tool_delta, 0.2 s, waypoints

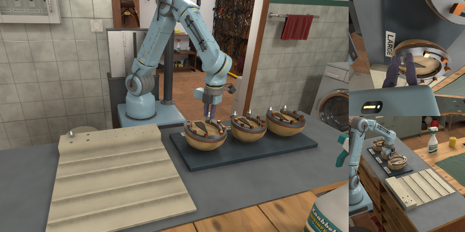R 149 366 773, 1 100 2, 72 1 -70, 17. Base. Camera 486, 1 44 90, 100 -3 0

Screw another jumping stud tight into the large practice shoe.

R496498504501500556483 B500500500
